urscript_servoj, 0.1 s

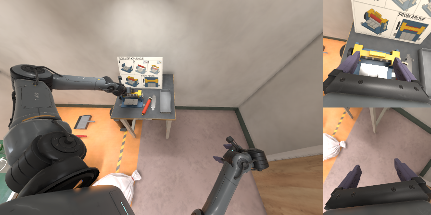R joints 24 -11 -8 82 45 -105 60, 553 -104 157, 6 32 -95, 100 -4 5, 94. L joints 25 93 -64 96 -22 -31 -48, 408 689 163, 45 46 -77, 72 -69 0, 94. Torso joints 534. Base. Head 48 58. Camera 207 51 854, 36 40 -84, 74 -67 0
servoj([0.4201, -0.1979, -0.1352, 1.4390, 0.7784, -1.8332, 1.0498]) # right
rq_move(0) # right
servoj([0.4379, 1.6178, -1.1226, 1.6819, -0.3833, -0.5347, -0.8446]) # left
rq_move(0) # left
set_torso([0.534])
set_base([0.000, 0.000, 0.0000])
set_head([0.8325, 1.0057])

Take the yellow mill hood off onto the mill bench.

servoj([0.4357, 1.5952, -1.1223, 1.6537, -0.3750, -0.5310, -0.8585]) # left
rq_move(33) # left
set_base([0.000, 0.000, -0.0002])
set_head([0.8310, 1.0059])
